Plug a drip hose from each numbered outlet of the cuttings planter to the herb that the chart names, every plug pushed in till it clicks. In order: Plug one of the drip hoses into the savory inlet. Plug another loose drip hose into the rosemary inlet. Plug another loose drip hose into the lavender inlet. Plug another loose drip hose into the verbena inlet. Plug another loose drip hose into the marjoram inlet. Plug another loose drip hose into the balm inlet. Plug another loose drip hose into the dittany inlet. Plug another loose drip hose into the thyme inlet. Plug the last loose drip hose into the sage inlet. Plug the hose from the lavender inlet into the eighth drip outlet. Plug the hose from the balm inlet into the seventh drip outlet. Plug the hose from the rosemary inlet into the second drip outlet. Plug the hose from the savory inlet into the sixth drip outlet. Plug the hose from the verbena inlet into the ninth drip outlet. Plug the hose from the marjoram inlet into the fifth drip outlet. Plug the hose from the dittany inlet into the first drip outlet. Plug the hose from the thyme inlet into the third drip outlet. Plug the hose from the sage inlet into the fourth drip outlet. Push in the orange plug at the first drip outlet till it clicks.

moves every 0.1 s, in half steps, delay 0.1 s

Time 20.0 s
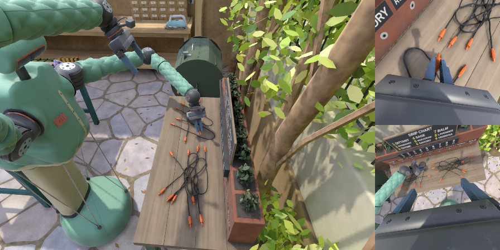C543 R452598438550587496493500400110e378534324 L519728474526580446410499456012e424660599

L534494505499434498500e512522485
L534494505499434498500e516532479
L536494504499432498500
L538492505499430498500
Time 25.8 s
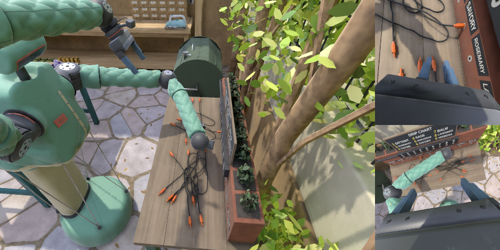C543 R452598438550587496493500400110e378533324 L524725446516575564597500477029e465662525

L491498486500478500500e509478460
hold
hold
hold
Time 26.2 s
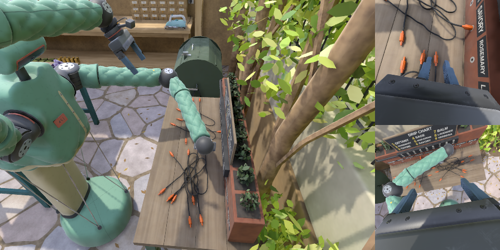C543 R451598438550587496493500400110e378533324 L523726444509575566599500486029e466659521

hold
hold
L499498503
hold
hold
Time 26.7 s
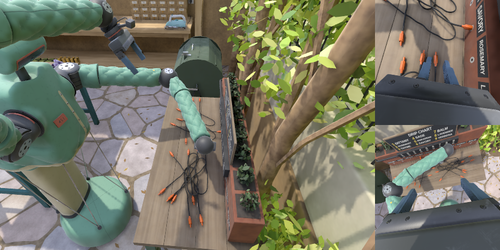C543 R451598438550587496493500400110e378533324 L524726445509575566599500486029e466659521

hold
L498514507496502501500e500496500
L499532515492502501500e500486506
L499544520490502502500e501478504
L499548520490502502500e501490502
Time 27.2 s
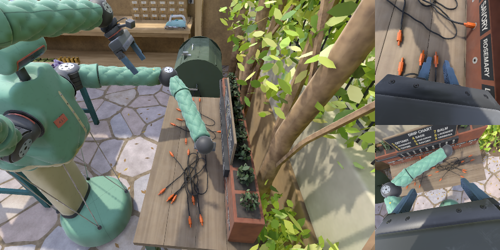C543 R451598438550587496493500400110e378534324 L524730446509577563599500485029e466657523

L499544515494502500500e498512505
L500534511e499526496
L500516504498500501500e499518496
hold
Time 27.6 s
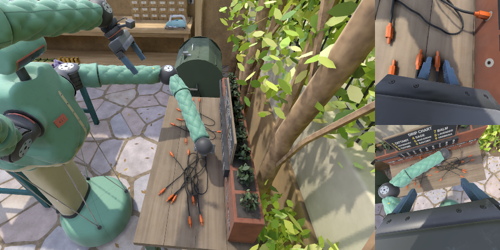C543 R452598438550587496493500400110e378533324 L524739449510580560599500484029e466656525

L499502503500500500471
hold
hold
L497502503
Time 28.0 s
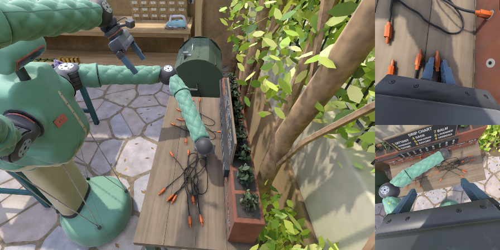C543 R451598438550586496493500400110e378534324 L524739449510580559599500484013e466656525

hold
hold
L497480497
L495456491500502500500
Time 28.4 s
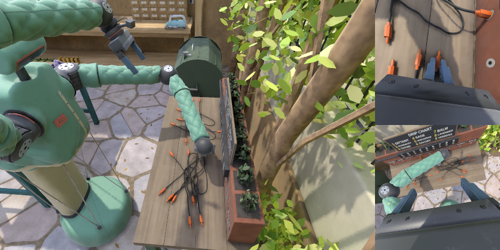C543 R452598438550587496493500400110e378534324 L524738449510580560599500484012e466656525

L497432486500512500500
L501428485500526500500e502456499
L505450492500546500500e499456513
L511480502500564500500e494468530
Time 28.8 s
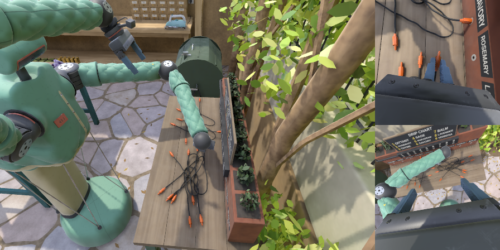C543 R451598438550586496493500400110e378533324 L525726446521580556593500465012e466646528

L514498508502572499500e490478547
L516496509501572497500e486478554
L515498507499574498500e483478558
Re510514503 L514500508500572500500e479486563
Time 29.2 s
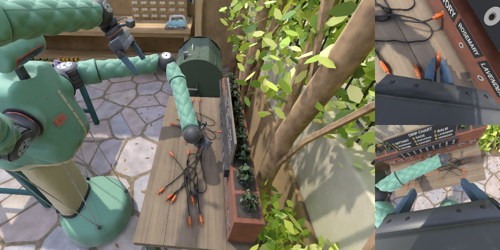C543 R452598438550587496493500400110e378533324 L528726448548579538562500421012e463640539

L514496508500574500500e476492569
L515492507500574500500e473492572
L520504508499572498500e473500565
L527506505497566499500e476504556
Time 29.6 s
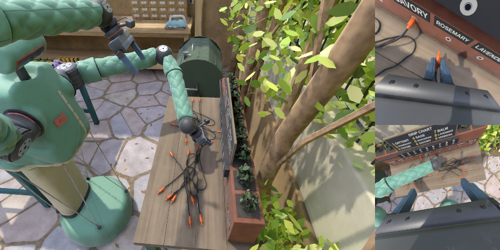C543 R451598438550586496493500400110e377533324 L532726449561579508512501401012e457637555

Re516508503 L535514502498542501500e490512525
L538516499500516500500e505518492
L526514497e507518485
Re511508502 Le507508489
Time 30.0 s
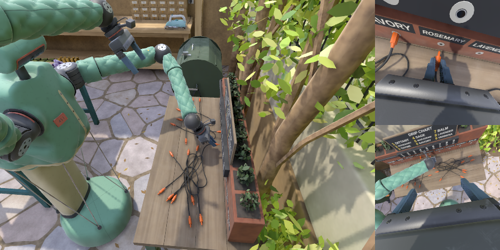C543 R452598438550587496493500400110e378533324 L540729449561579495492500400012e456638558

hold
hold
hold
hold
